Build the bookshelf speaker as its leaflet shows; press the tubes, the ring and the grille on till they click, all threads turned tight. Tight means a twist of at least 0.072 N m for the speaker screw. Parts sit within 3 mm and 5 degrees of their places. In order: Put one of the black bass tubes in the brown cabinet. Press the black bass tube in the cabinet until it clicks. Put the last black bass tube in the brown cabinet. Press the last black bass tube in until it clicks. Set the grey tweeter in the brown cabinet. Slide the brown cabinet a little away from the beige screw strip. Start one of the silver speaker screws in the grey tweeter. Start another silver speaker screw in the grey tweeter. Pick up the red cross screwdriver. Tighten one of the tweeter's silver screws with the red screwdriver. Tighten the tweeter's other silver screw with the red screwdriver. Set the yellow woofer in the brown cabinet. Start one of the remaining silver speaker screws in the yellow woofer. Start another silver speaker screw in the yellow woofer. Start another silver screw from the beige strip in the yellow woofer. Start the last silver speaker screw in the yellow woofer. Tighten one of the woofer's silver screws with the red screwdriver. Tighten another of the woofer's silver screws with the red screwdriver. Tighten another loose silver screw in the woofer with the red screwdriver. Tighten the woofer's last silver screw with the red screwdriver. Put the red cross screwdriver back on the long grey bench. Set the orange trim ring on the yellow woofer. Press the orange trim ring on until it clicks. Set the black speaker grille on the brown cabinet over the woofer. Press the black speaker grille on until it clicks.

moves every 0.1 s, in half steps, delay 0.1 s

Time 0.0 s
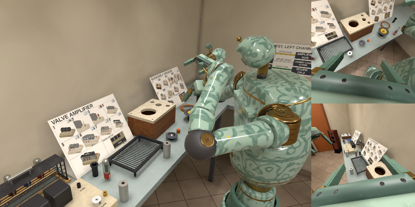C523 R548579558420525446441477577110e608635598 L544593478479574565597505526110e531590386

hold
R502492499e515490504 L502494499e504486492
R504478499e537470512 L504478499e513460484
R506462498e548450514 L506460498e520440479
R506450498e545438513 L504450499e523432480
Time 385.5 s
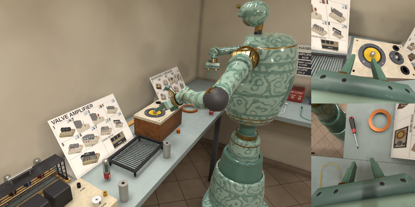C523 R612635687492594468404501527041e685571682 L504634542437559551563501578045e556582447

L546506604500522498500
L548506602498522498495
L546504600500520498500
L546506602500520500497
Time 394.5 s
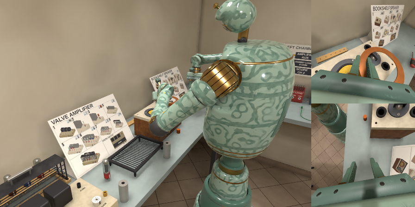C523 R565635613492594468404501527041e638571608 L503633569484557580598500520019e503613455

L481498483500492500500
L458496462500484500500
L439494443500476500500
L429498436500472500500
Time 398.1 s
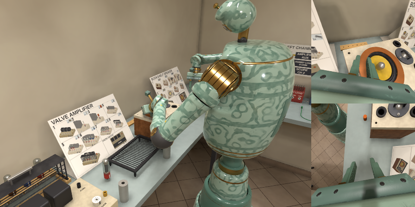C523 R565636613492594468404501527041e638571608 L484646553463558573589500545019e505618441

hold
hold
hold
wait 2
L502472500
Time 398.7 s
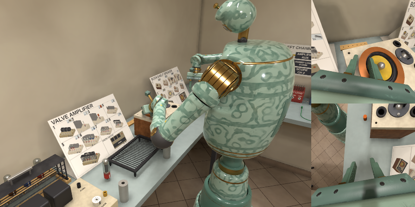C523 R565636613492594468404501527041e638571608 L484646553463558573589500545032e506618441

L506450501500500500539
L526456512
L548474523500500500540
L559494527500500500533e535520533
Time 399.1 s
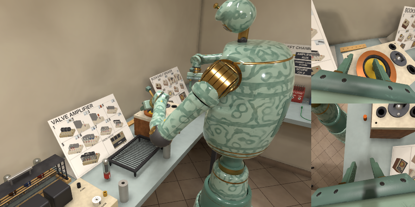C523 R565635613492594468404501527041e638571608 L486639554463558573589500545071e505617443

L555510526500500500523
L535524515
L513528504
L502518500
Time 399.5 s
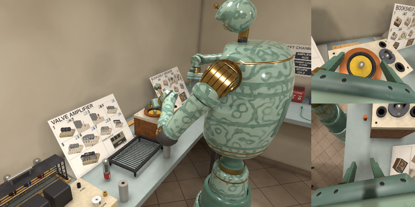C523 R565636613492594468404501527041e638571608 L497640559463558573589500545106e511621448

L500506498
hold
hold
L500500500
L500506500
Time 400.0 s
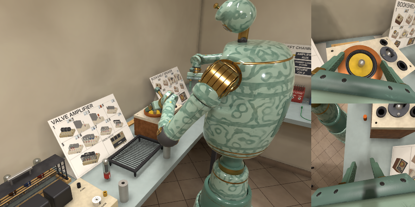C523 R565635613492594468404501527041e638571608 L497643559463558573589500545106e512621448

L502510500
L502512500
L500512498
L500518498
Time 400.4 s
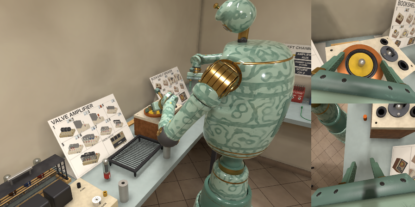C523 R565635613492594468404501527041e638571608 L497644559463558573589500545106e512622448

L500524498
L500530498
L497532496
L497534496
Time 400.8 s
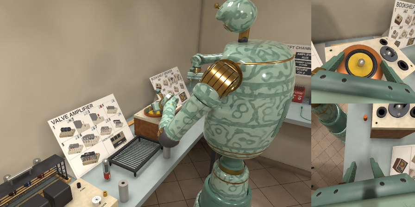C523 R566635613492594468404501527041e638571608 L497644559463556574589500545106e512622447

L497536496
L497538496
hold
hold
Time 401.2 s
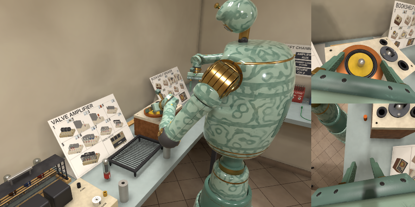C523 R566635613492594468404501527041e638571608 L497645559462554575589500545106e512622447

R496500501
R490498498498500502500
R476496491495500509500
R463494481494498515500e498500500
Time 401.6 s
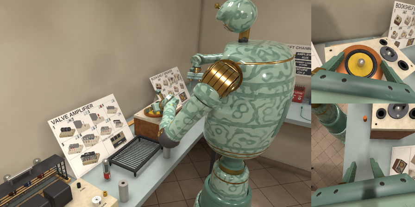C523 R564635612490594467404499527041e638571608 L497645559462554575589500545106e512622447

R451488473491498522500e494494503
R438480467488500526500e492494503
R425472459483504531500e488494504
R416464454479508536500e488492504
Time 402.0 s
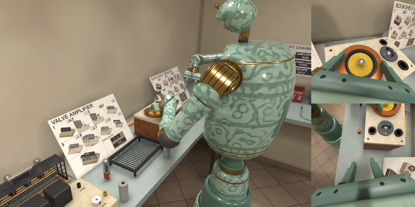C523 R553632606475588460405485527041e636571609 L497645559462554575589500545106e512622447

R408452451478512540500e488492504
R401440450474516542500e486494504
R400430455470522543500e486494504
R401422465468530541500e488490504
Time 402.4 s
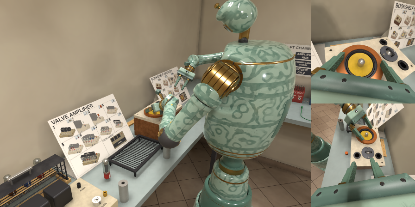C523 R533621595447569450416464540041e633569609 L497645559462554575589500545106e512622447

R406418478463536538500e486492502
R412418493460540532500e484492502
R419424510462546526500e484488504
R427436525461552520500e484486504
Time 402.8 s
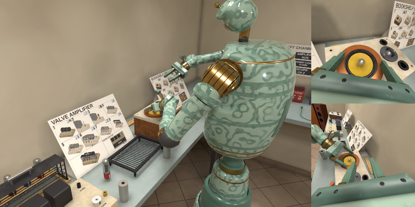C523 R514603590419538455442459570041e630567610 L497645559462554575589500545106e513622447

R439454540461556512500e488484504
R453474552464558503500
R469494559467556495500
R483510561468556491500e486484502
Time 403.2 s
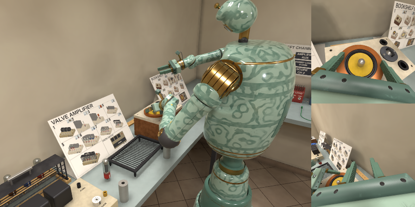C523 R503594599404524484479479595041e626564611 L497645559462554575589500545106e512622447

R497526559473554484500e490488502
R510540553477550479500e490486502
R519544548480546477500e490484502
R524546539484540474500
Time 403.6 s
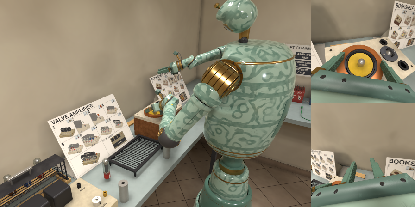C523 R504600611407534516516498599041e623560612 L497645559462554575589500545106e512622447

R529546532488534474500
R530540526490528477500
R529534518493522481500
R522526513496518484500
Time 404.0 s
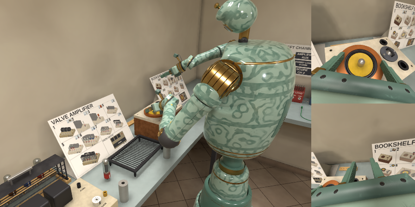C523 R511608617421551533539502592041e622558612 L497645559462554575589500545106e512622447

R514518510498512488500
R507510507499506492500
R501506504
hold
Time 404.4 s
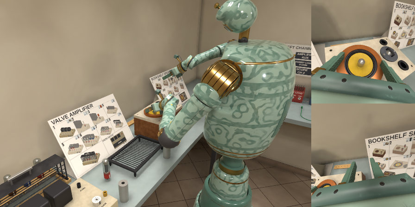C523 R514611618427557538546500589041e621557612 L497645559462554575589500545106e512622447

hold
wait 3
R495504505
hold
R494502503
